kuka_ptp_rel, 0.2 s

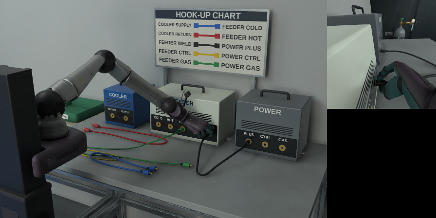R joints -2 73 -38 71 -33 13 146, 695 -334 883, 61 -14 -78, -23 -97 0, 8, tips 7 38 122, 24 58 123, 11 64 127, -10 43 56, -22 42 51. Torso joints 735. Base. Camera -831 -997 1547, 82 48 -31, 50 -86 -2

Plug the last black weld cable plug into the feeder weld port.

PTP_REL {A1 -0.44, A2 -0.80, A3 -0.86, A4 2.44, A5 -0.68, A6 -2.65, A7 -0.42}
GRIP(0.0)
